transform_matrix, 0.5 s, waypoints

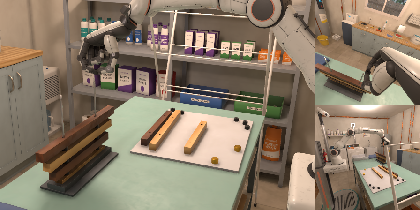R 844 -56 310, 1 35 -94, 100 -2 0, 6, tips 24 46 155, 26 84 157, 9 63 92, -14 60 82, -31 59 74. Base. Camera 221 1047 664, 32 -88 -34, -94 -35 2
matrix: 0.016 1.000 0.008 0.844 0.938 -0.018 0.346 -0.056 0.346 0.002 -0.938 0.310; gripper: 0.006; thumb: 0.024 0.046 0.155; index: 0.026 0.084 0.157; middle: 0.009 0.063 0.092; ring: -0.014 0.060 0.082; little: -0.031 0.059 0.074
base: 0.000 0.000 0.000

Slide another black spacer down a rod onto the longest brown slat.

matrix: 0.016 1.000 0.008 0.844 0.939 -0.018 0.344 -0.041 0.344 0.002 -0.939 0.291; gripper: 0.000; thumb: 0.024 0.050 0.153; index: 0.026 0.079 0.154; middle: 0.009 0.063 0.093
